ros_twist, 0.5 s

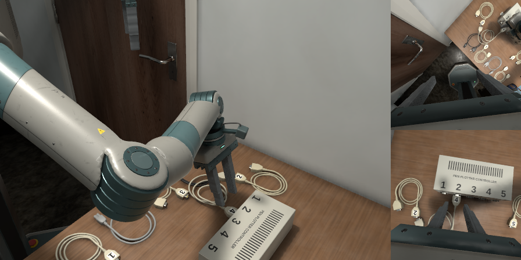R 599 -302 85, 17 -22 -96, -80 -60 0, 48. L 426 76 402, 0 0 -100, 0 -100 0, 128. Camera 342 -934 763, 22 79 -57, 96 -26 0

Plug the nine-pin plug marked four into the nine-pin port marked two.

right_twist: {linear: {x: -0.025, y: 0.037, z: 0.105}, angular: {x: 0.00, y: 0.00, z: 0.00}}
right_gripper: {position: 0.048}
left_twist: {linear: {x: -0.001, y: 0.001, z: 0.000}, angular: {x: 0.00, y: 0.00, z: 0.00}}
left_gripper: {position: 0.128}
